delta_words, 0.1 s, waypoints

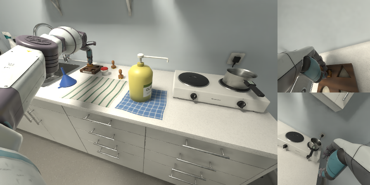R 515 116 224, 7 99 16, 40 -17 90, 39, tips 21 28 153, 30 88 155, 6 88 154. L -446 357 977, -8 100 0, 21 1 -98, 3, tips 21 -45 153, 30 -65 153, 5 -72 154. Base. Head 34 36. Camera 1333, 0 58 81, 100 0 0

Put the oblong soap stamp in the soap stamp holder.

R down 1 away 2 tipaway 0 open 1t500500500i500500500m500501500 L right 3 down 4 away 3 ccw 5 close 3t499491497i500502499m501507497 B500500500
